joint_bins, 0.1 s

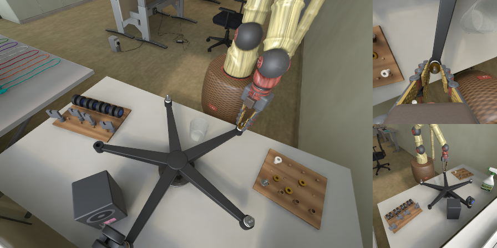R joints -37 -7 36 115 0 37 40, 345 241 147, -1 0 -100, -6 -100 1, 25. Torso joints 184. Base. Camera 851 361 679, -48 -41 -78, -70 71 6

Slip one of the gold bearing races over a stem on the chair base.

128 128 128 128 128 128 128 78 128 128 128 128
